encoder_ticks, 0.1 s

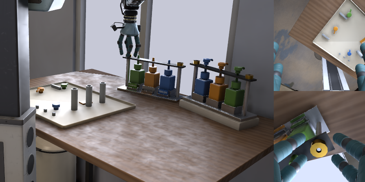R joints 76 31 -93 47 -92 74 160, 604 -298 165, 0 0 -100, 80 60 0, 38, tips 19 -27 131, 19 27 131, -19 27 131, -19 -28 131. L joints 114 38 -95 95 -71 98 -33, 472 145 452, 0 0 -100, 0 -100 0, 112, tips 19 66 131, 19 -66 131, -19 -66 131, -19 66 131. Torso joints 842. Base. Camera -1075 -463 478, 96 7 -28, 9 -99 6
2912,2400,989,2579,1003,2890,3864,38,19,-27,131,19,27,131,-19,27,131,-19,-28,131,3341,2484,964,3132,1244,3159,1678,112,19,66,131,19,-66,131,-19,-66,131,-19,66,131,842,0,0,2048

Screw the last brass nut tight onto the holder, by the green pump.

2929,2408,987,2596,1001,2911,3743,38,19,-27,131,19,28,131,-19,27,132,-19,-26,131,3341,2484,964,3133,1244,3159,1679,112,19,66,131,19,-66,131,-19,-66,131,-19,66,131,842,0,0,2048
